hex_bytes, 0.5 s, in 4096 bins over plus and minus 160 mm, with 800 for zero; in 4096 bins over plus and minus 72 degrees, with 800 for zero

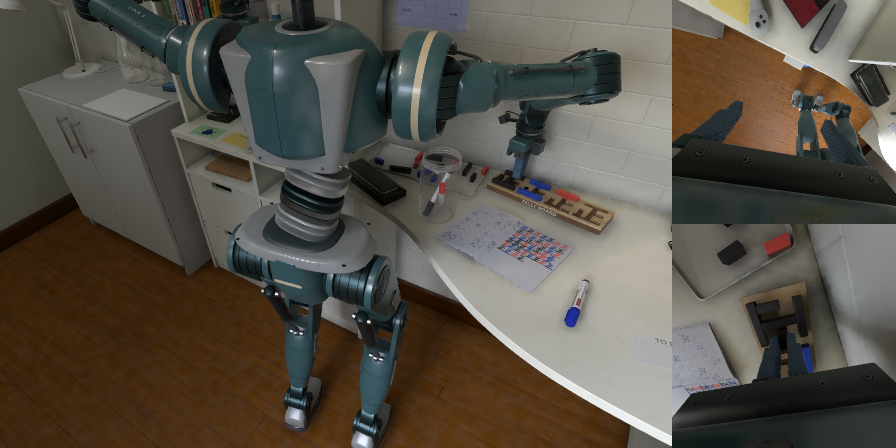R 478 696 1054, 0 100 0, 72 0 70, 10. L -269 402 1189, 0 100 0, 92 0 -38, 110. Base. Camera 756, -3 63 78, 100 5 0

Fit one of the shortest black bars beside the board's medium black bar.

80C7FC851800800800FF0800800800800800800000800800800
